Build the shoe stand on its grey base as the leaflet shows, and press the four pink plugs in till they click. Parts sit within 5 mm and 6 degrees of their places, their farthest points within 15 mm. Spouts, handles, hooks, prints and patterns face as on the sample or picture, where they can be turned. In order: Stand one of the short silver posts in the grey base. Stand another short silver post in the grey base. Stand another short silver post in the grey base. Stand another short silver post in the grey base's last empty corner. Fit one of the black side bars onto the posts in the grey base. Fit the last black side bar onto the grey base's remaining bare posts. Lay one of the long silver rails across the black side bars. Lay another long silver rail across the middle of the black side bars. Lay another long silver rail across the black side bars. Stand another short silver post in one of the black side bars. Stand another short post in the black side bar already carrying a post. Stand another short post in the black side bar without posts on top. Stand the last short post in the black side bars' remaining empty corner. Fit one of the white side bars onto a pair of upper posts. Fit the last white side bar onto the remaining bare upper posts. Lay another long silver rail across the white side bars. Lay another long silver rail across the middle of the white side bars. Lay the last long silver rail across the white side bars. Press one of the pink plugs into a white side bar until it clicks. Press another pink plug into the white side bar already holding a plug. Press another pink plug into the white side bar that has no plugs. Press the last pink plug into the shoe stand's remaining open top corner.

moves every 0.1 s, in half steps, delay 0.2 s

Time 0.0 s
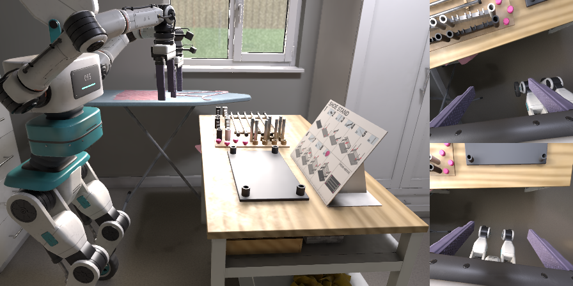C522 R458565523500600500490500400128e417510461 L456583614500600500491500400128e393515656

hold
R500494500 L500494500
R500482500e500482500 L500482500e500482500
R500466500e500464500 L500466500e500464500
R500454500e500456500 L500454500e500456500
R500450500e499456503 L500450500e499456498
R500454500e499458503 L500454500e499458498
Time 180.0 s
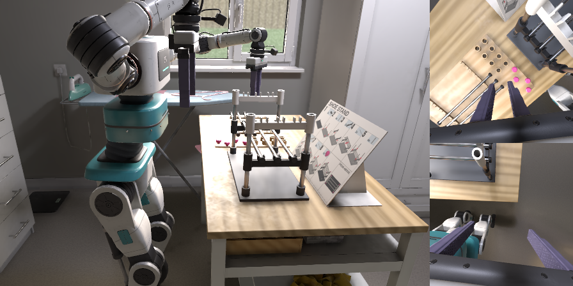C522 R483552454500600500496500400128e448513394 L548585611500600499440499420031e483529647

L505554582502538499500
L504556583500538500500
L504558583499538498500
L504556583501538497500
L504556583502536499500
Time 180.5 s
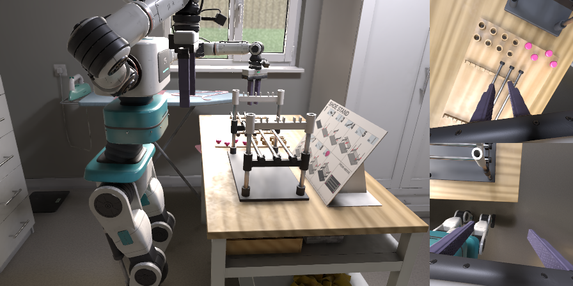C522 R483552454500600500496500400128e449514394 L549601634499600499415499447031e476535652

L505556582502536499500e496512502
L505556582501538497500e500510500
L505556580501538497500
L503552576502536499500
L503540561502528499500
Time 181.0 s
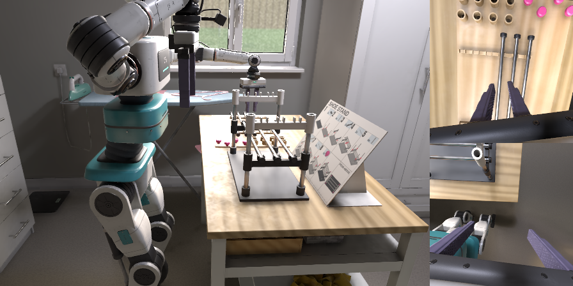C522 R483552454500600500496500400128e449514394 L550617657500600499402500480031e476540652

L504528542501520497500
L503514523501512497500
hold
L502500499
hold
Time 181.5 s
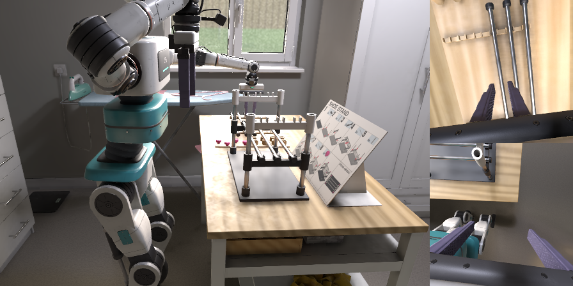C522 R483552454500600500496500400128e449514394 L551624668500600499400500496031e479543650

hold
hold
L500516500501498502500
L499534503
L498546501
L498548501
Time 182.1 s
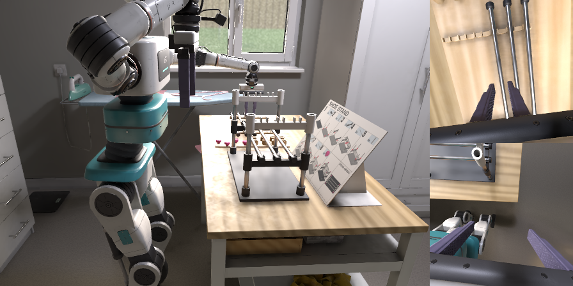C522 R483552454500600500496500400128e449514394 L551626667500600500400500496031e480545649

L500542500
L500530500
L500514500
L500504500
hold
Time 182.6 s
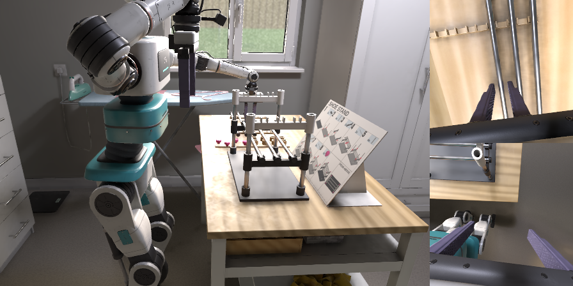C522 R483552454500600500496500400128e449514394 L551637668499600500400499495031e482549647

L500500500500500500469
hold
L500502500
hold
L502500499
hold
